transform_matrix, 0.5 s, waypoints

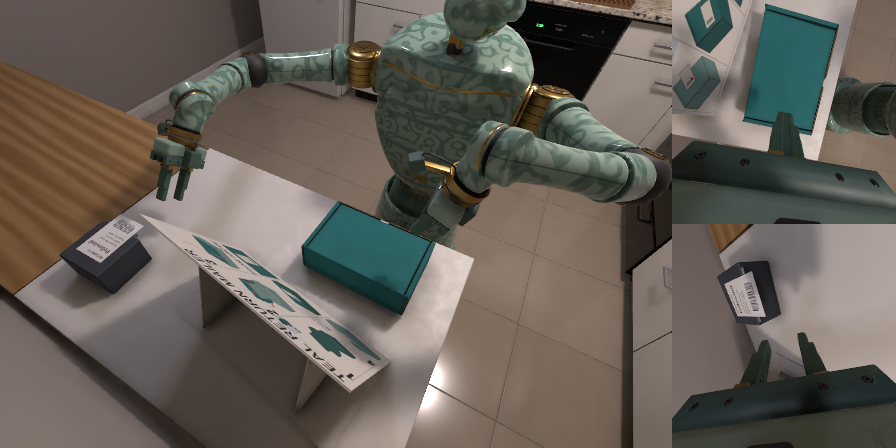R 713 -437 918, 66 1 -75, -75 -2 -66, 38. L 585 99 987, 3 -35 -94, -100 1 -3, 0. Base. Camera 1014 156 1469, -57 -31 -76, -49 87 1
right matrix: 0.021 -0.752 0.659 0.713 -1.000 -0.020 0.009 -0.437 0.007 -0.659 -0.752 0.918; gripper: 0.038
left matrix: -0.022 -0.999 0.025 0.585 -0.936 0.012 -0.352 0.099 0.352 -0.032 -0.936 0.987; gripper: 0.000
base: 0.000 0.000 0.000

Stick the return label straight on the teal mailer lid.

right matrix: 0.022 -0.700 0.714 0.755 -1.000 -0.026 0.005 -0.509 0.014 -0.714 -0.700 0.904
left matrix: -0.023 -0.999 0.026 0.585 -0.936 0.012 -0.351 0.098 0.351 -0.032 -0.936 0.987
